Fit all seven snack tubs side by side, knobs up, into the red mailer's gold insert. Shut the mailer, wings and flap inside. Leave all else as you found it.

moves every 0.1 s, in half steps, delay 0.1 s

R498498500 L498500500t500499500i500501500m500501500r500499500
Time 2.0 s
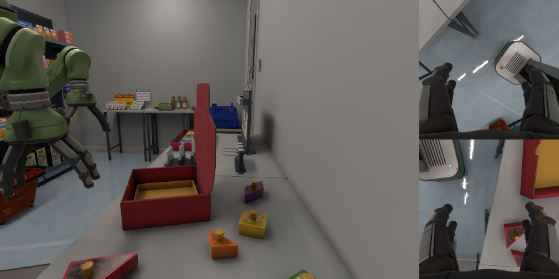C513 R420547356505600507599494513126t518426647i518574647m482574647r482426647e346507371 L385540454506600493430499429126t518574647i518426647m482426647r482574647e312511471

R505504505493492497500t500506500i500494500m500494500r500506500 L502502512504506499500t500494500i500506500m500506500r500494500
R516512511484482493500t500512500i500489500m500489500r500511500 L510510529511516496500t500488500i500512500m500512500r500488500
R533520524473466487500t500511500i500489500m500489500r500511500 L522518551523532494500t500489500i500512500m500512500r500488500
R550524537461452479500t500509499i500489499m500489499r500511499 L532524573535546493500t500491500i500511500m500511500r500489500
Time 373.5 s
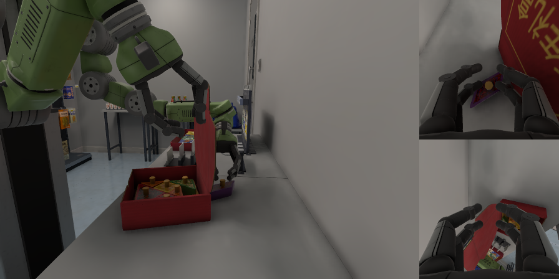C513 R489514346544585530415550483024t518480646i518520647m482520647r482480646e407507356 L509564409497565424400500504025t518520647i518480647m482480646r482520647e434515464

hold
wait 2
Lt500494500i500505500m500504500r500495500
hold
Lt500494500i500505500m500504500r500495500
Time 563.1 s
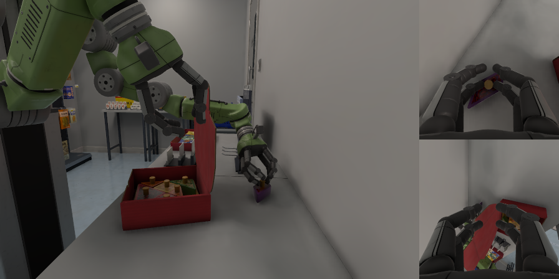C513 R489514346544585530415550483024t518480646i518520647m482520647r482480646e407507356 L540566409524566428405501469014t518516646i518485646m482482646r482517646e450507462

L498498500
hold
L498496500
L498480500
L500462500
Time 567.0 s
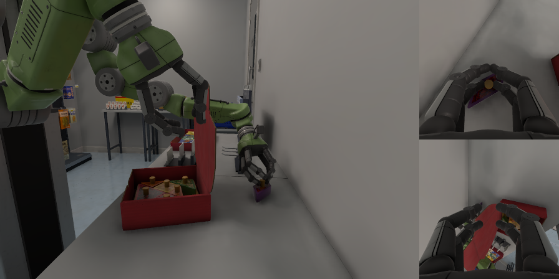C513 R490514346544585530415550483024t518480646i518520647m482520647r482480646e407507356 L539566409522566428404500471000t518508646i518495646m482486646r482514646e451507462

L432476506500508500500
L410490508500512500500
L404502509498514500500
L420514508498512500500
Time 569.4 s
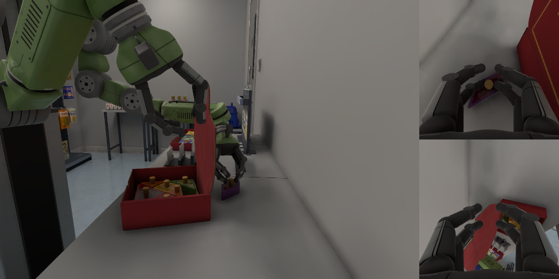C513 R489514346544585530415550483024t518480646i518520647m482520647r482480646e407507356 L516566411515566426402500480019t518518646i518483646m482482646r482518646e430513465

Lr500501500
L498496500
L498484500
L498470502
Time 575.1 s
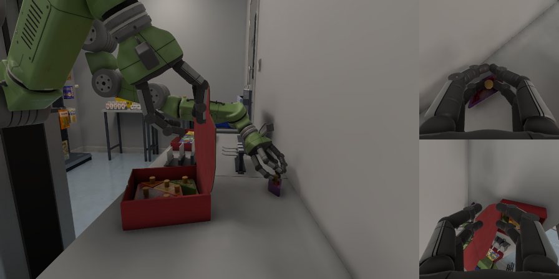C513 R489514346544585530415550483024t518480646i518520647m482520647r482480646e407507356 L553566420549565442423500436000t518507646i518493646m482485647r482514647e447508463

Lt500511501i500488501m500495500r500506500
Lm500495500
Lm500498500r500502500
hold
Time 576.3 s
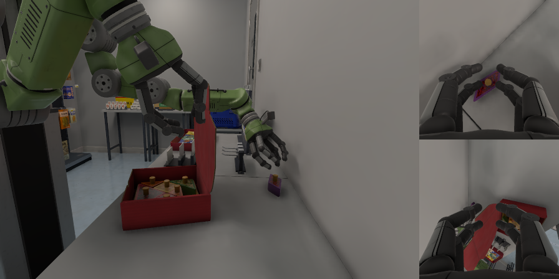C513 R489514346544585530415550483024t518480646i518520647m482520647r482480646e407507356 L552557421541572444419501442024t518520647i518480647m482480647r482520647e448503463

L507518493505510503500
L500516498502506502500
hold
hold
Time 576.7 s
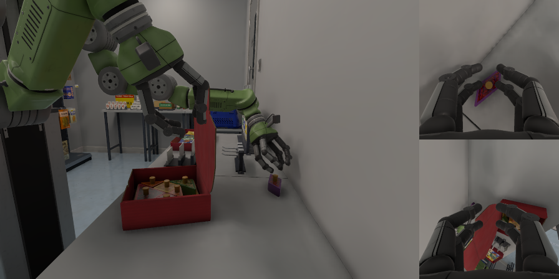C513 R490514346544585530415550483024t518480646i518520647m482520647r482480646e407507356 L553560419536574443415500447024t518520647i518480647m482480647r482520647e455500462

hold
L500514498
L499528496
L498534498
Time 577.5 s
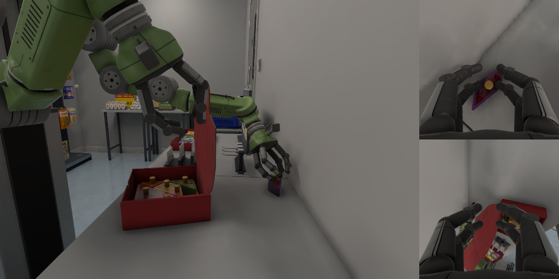C513 R489514346544585530415550483024t518480646i518520647m482520647r482480646e407507356 L553566419536574443415500447024t518520647i518480647m482480647r482520647e456502462

L496500501
Lt500497500i500503500m500503500r500497500
Lt500495500i500505500m500505500r500494500
Lt500495500
Lt500495500i500505500m500505500r500494500
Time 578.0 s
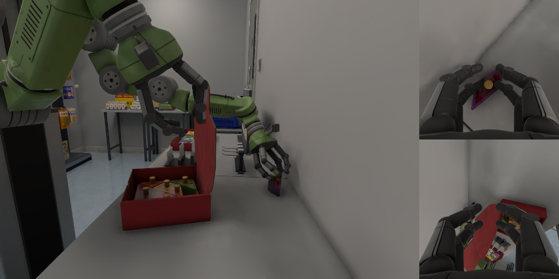C513 R489514346544585530415550483024t518480646i518520647m482520647r482480646e407507356 L553567419536574444415500447020t518518647i518482647m482482647r482518647e456502462

Lt500495500i500505500m500505500r500494500
Lt500495500i500505500m500501500r500497500
Lt500495500i500505500r500499499
Lt500495500i500505500m500500499r500500499
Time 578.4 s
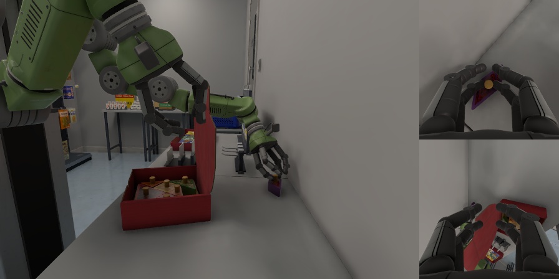C513 R489514346544585530415550483024t518480646i518520647m482520647r482480646e407507356 L553567419536574444415500447008t518511647i518488647m482485647r482514648e456502462

Lt500495500i500505500
Lt500496500i500505500
L496494501t500498498i500503498m500505498r500494498
L490482502t500496497i500507496m500510497r500490496
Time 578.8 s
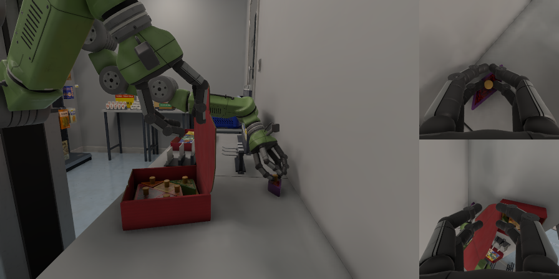C513 R489514346544585530415550483024t518480646i518520647m482520647r482480646e407507356 L553567419536574444415500447000t518506647i518492647m482484647r482515647e456502462

L478468504t500498498i500504497m500506498r500493498
L451466508
L420476510500498500500
L404496509500496500500i500503499
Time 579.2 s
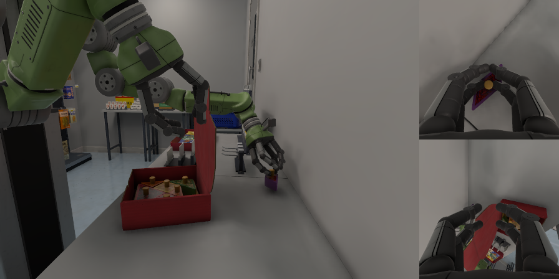C513 R490514346544585530415550483024t518480646i518520647m482520647r482480646e407507356 L548562420536574444416501447000t518506646i518493646m482485646r482513647e449503463

L408512508
L436526505
L468530502
L490520500
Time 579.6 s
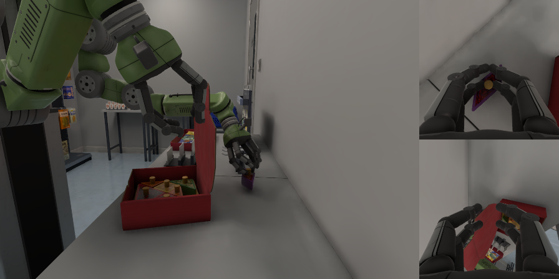C513 R489514346544585530415550483024t518480646i518520647m482520647r482480646e407507356 L531564422538574445417501445000t518506646i518493646m482485646r482513647e431509464

L496508501500500502500
hold
L496498501
hold
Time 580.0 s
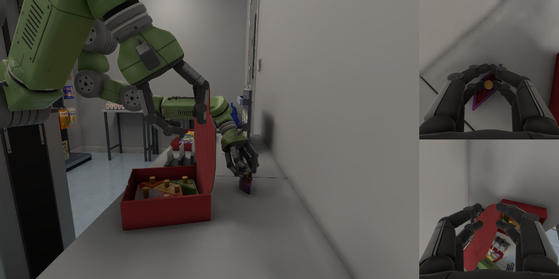C513 R490514346544585530415550483024t518480646i518520647m482520647r482480646e407507356 L530567422537575445417500445000t518506646i518493646m482485646r482513647e430510464

hold
hold
hold
hold
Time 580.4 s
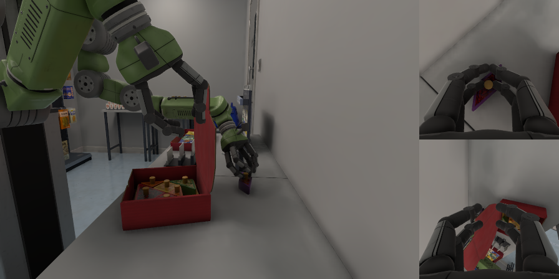C513 R489514346544585530415550483024t518480646i518520647m482520647r482480646e407507356 L530567422537575445417500445000t518506646i518493646m482485646r482513647e430510464

hold
hold
Lt500499499i500502499m500504499r500496498
Lt500505500i500496500m500500499r500500499
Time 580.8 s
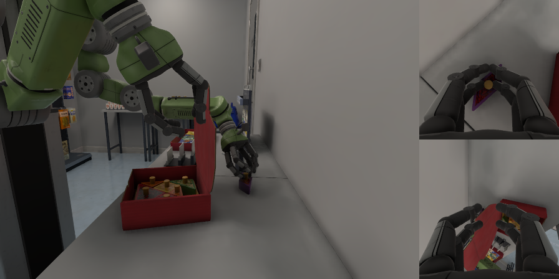C513 R489514346544585530415550483024t518480646i518520647m482520647r482480646e407507356 L530567422537575445417500445000t518506646i518493646m482485646r482513647e430510464

Lt500511501i500489501m500496501r500505500
Lt500513501i500487501m500495500r500506500
Lm500495500r500506500
Li500495500m500497500
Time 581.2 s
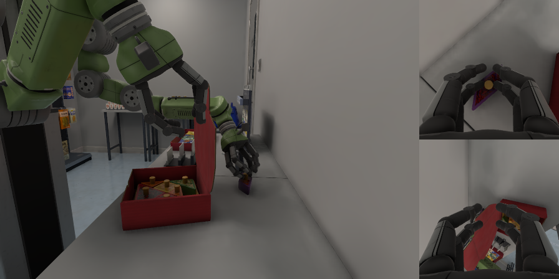C513 R489514346544585530415550483024t518480646i518520647m482520647r482480646e407507356 L530567422537575445417500445015t518516647i518485647m482482647r482517647e430510464

Lm500499500r500502500
hold
L498490500
L498474500
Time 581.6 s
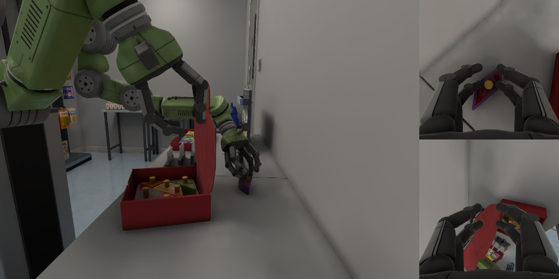C513 R489514346544585530415550483024t518480646i518520647m482520647r482480646e407507356 L530567422537575445417500445024t518520647i518480647m482480646r482520647e430510464

L498458500495498497500
L500448502490496492500
L505456505486496491500
L511482506486496493500
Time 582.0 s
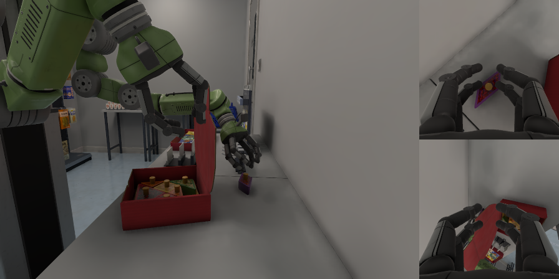C513 R489514346544585530415550483024t518480646i518520647m482520647r482480646e407507356 L530558422541571442418501443024t518520647i518480647m482480646r482520647e428509465

L507506505491498494500
L490516502495498495500
L482514502
L485508499
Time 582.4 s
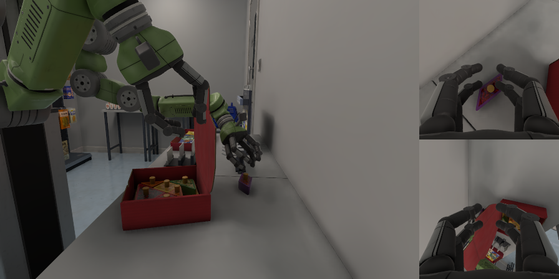C513 R490514346544585530415550483024t518480646i518520647m482520647r482480646e407507356 L530559422544566439419500442024t518520647i518480647m482480646r482520647e426511466

hold
L498500500
hold
hold
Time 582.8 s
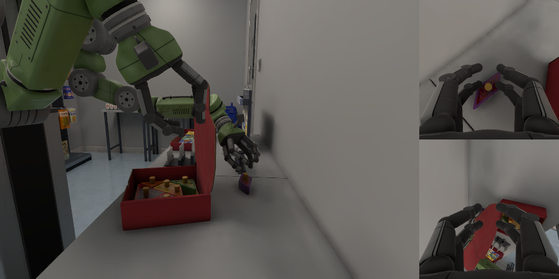C513 R489514346544585530415550483024t518480646i518520647m482520647r482480646e407507356 L529559422544566439419501442024t518520647i518480647m482480646r482520647e425512466

L498512502
L498526502
L498534500
L500528500
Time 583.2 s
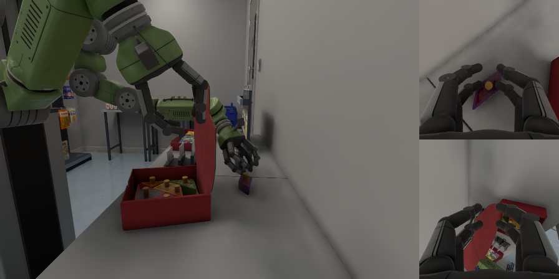C513 R489514346544585530415550483024t518480646i518520647m482520647r482480646e407507356 L530563422544566439419501442024t518520647i518480647m482480646r482520647e425512466

L498518500
hold
hold
hold
Lt500495500i500505500m500505500r500495500
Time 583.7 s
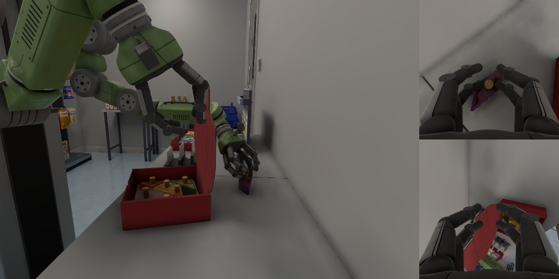C513 R489514346544585530415550483024t518480646i518520647m482520647r482480646e407507356 L530566422544566439419501442024t518520647i518480647m482480646r482520647e426514466

hold
Lt500495500i500505500r500495500
Lt500495500i500505500m500505500r500495500
Lt500495500i500505500m500505500r500495500
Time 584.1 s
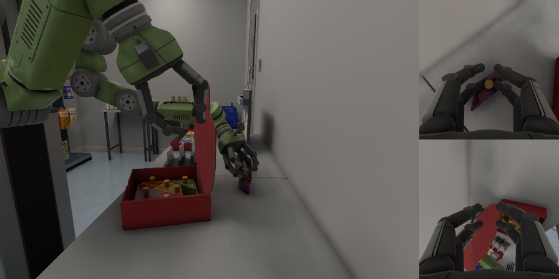C513 R489514346544585530415550483024t518480646i518520647m482520647r482480646e407507356 L530566422544566439419501442014t518515647i518485647m482484646r482516647e426514466

Lt500495500i500505500m500501500r500499500
Lt500495500i500505500m500499500
Lt500495500i500505500r500500499
Lt500495500i500505500
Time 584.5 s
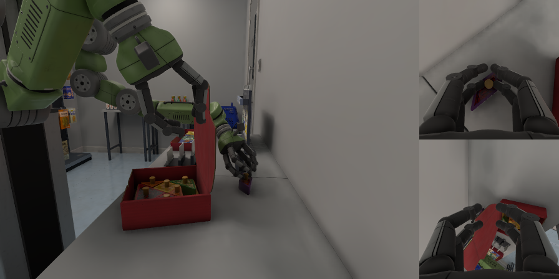C513 R489514346544585530415550483024t518480646i518520647m482520647r482480646e407507356 L530566422544566439419501442002t518509647i518490647m482484647r482515647e426514466

Lt500499499i500502499m500503499r500497499
L498490500498504500500t500497498i500506497m500508497r500492497
L496476499498510500500t500496497i500507496m500510496r500490497
L482466489500524500500t500495498i500507497m500510497r500490497
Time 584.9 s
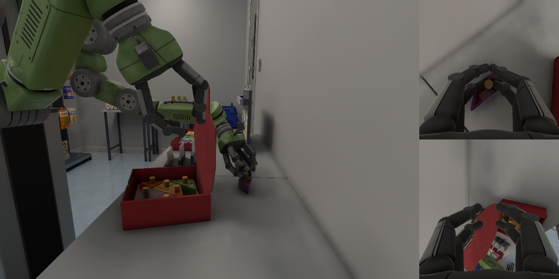C513 R489514346544585530415550483024t518480646i518520647m482520647r482480646e407507356 L529565422543565438418500443000t518506646i518493646m482485647r482514646e426514466

L458466476500540500500t500498499i500503498m500506498r500495498
L444474466500550500500i500503499
L440484465500556500500r500495498
L440498465500556500500
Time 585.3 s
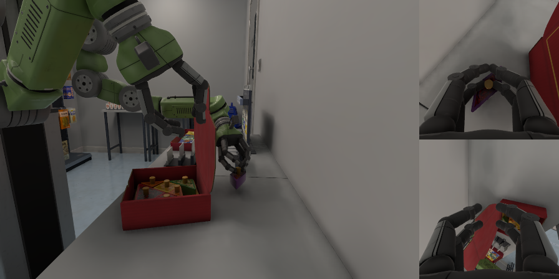C513 R489514346544585530415550483024t518480646i518520647m482520647r482480646e407507356 L521560417524565428405500469000t518506646i518493646m482486646r482514646e428511466

L440514465500556500500
L451528469500544500500
L470534482500526500500
L484528491500512502500
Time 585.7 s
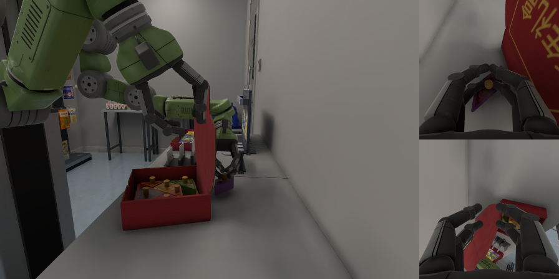C513 R490514346544585530415550483024t518480646i518520647m482520647r482480646e407507356 L510564410499566424400501502000t518506646i518493646m482486646r482514646e434509465

L493512497
L496500501
hold
hold
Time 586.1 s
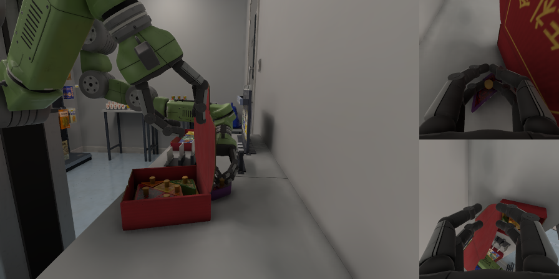C513 R489514346544585530415550483024t518480646i518520647m482520647r482480646e407507356 L508566409496566425400500505000t518506646i518493646m482486646r482514646e435510464

hold
Lt500499500i500502499m500504499r500496499
Lt500505500i500496500m500500499r500500499
Lt500511500i500489500m500496500r500505500
Lt500513500i500487500m500494500r500506500
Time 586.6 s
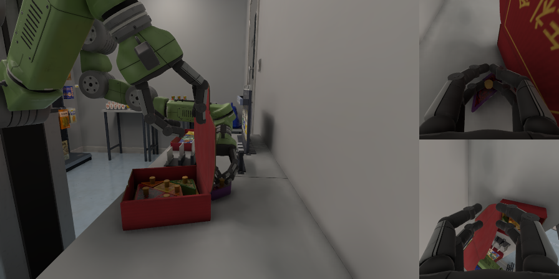C513 R489514346544585530415550483024t518480646i518520647m482520647r482480646e407507356 L508566409496566425400500505000t518507646i518493646m482486646r482514646e435510464

Li500490501r500506501
Lr500503500
Lr500501500
hold
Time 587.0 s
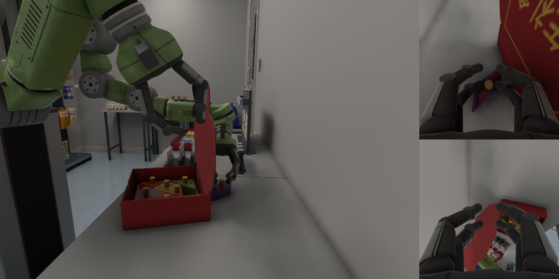C513 R489514346544585530415550483024t518480646i518520647m482520647r482480646e407507356 L508566409496566425400500505024t518520646i518481647m482480646r482520647e435510464

L498492500
L498476500
L502462508
L506454519
L503460516
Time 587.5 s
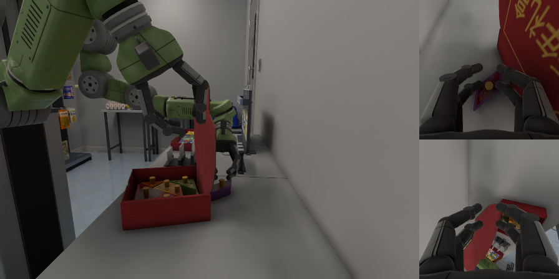C513 R489514346544585530415550483024t518480646i518520647m482520647r482480646e407507356 L508563409496566425400500505024t518520646i518480647m482480646r482520647e435509464

L495472497498498500500
L491494487
L493512487500498500500
L495520493
